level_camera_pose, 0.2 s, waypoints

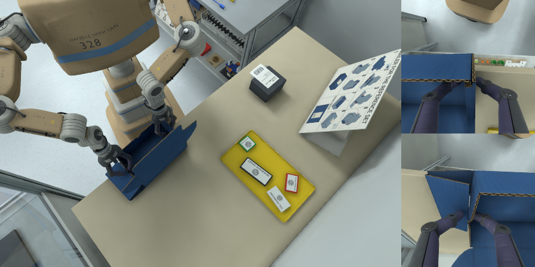R -313 1004 238, 29 92 -28, 69 0 72, 12, tips 0 -16 145, 0 13 145. L -157 1035 425, 10 98 -19, 69 7 72, 25, tips 0 20 146, 0 -21 147. Base. Camera 1860, -1 93 37, 100 1 0
R422751310529592472569500572012t500500500i500500500 L461759356510598481569507572025t500500500i500500500 B500500500

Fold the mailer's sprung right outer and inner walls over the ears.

R422751310529592472569500572023t500495501i500507501 L461759356510598481569507572026
